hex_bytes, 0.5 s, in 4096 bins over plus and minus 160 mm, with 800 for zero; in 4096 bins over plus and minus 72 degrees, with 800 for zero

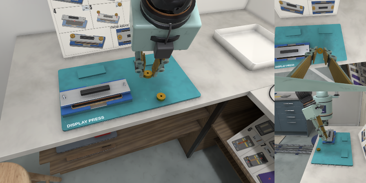R 50 350 404, -2 92 38, 100 -2 10, 28. Base. Camera 461, 3 74 67, 100 -5 0

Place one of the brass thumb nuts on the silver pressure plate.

7FA51485490586E5B6FFE800800800
